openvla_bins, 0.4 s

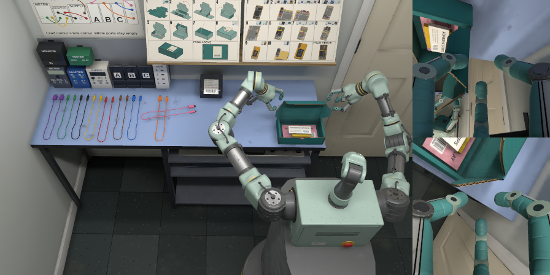R 607 -167 1871, -49 29 82, -6 -95 30, 40, tips 0 -28 147, 24 14 147, -24 14 146. L 327 -172 1887, 52 30 80, -68 -42 60, 40, tips 0 28 147, 25 -14 147, -24 -14 147. Base. Camera 2421, -1 -57 -82

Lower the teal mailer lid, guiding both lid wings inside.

113 142 126 117 124 122 73 128 128 128 128 128 128 128 128 128 142 142 123 117 131 133 72 128 128 128 128 128 128 128 128 128 128 128 128
